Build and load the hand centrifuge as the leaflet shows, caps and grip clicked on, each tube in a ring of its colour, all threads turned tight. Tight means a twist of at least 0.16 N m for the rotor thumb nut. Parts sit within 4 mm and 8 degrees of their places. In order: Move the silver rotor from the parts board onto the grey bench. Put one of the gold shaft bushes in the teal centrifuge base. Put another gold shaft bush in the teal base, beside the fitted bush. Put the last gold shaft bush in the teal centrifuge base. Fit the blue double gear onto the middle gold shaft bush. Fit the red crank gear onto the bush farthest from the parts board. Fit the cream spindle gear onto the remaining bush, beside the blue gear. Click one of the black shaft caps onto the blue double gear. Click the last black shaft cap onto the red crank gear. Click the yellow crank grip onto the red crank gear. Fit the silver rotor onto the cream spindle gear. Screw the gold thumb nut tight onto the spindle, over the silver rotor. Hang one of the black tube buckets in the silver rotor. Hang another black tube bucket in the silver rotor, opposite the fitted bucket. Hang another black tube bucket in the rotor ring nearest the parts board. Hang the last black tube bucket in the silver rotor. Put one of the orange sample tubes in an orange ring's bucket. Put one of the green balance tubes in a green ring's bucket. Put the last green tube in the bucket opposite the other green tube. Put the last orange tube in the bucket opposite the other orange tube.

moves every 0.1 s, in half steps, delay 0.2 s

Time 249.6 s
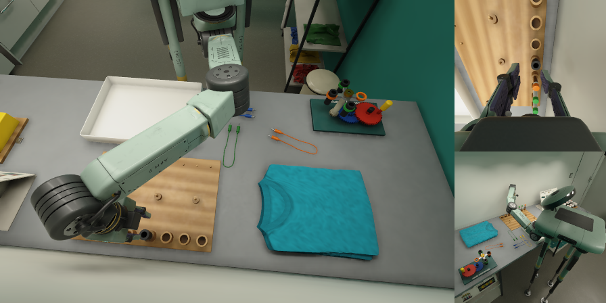C564 R439644264501600501489501401040e495598332

hold
R501506499499498501500
hold
hold
hold
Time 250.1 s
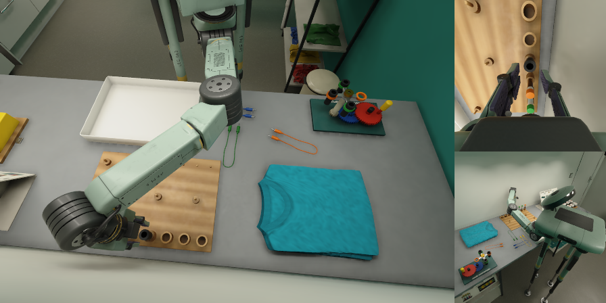C564 R438652262500600500490500401040e496601331

R503526500
R503552500500502500500
R501556499
R500544500
R500524500
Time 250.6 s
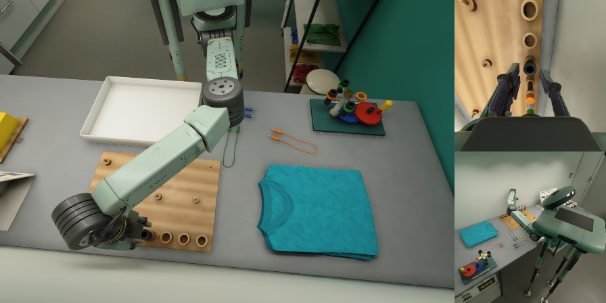C564 R439660262500600500489500401040e498604330

hold
hold
R500500500501500501460
hold
hold
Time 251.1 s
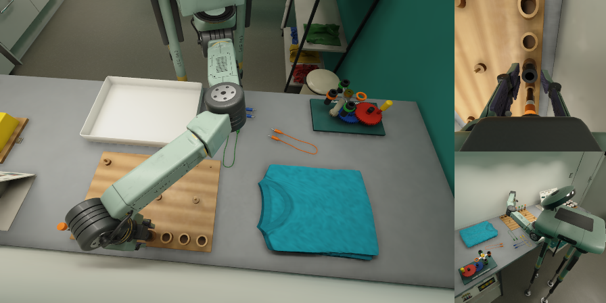C564 R439663262500600500489500401040e498606330

hold
hold
hold
R500496500
R500478500
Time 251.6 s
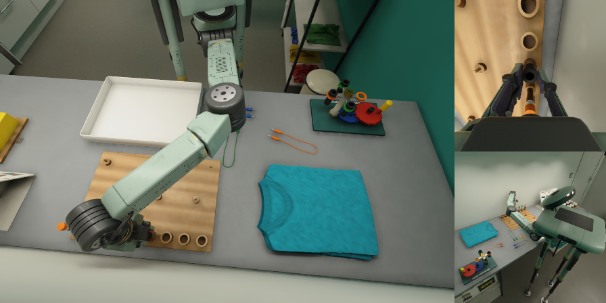C564 R439663262500600500489500401027e498606330

R500460500
R500454500
R500458500
R500474500
R499492501
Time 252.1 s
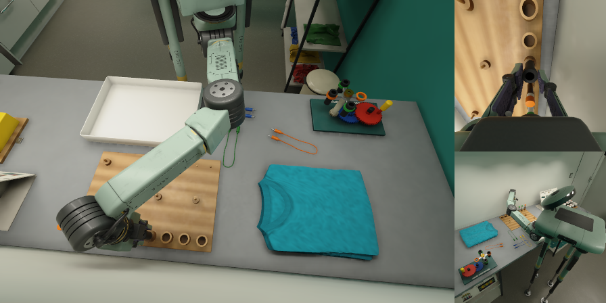C564 R439655262500600500489500401027e497602331

hold
R500500500
R500496500
R501474501
R509444505
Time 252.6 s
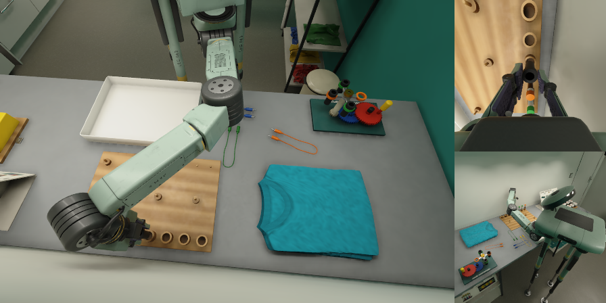C564 R439653262500600500489500401027e497601331

R526416516
R547402529
R570406545
R589424556501500499500
R601444564
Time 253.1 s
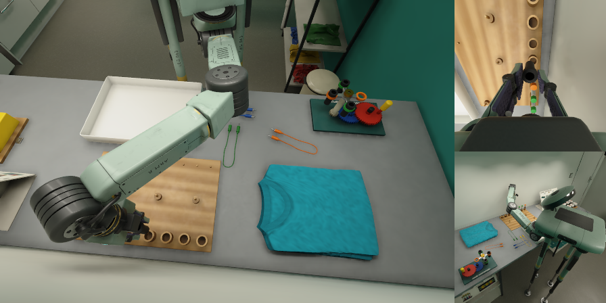C564 R446634267499600500489500401027e506590336

R608458568
R611472571
R613482572e606480574
R617488573
R617492573
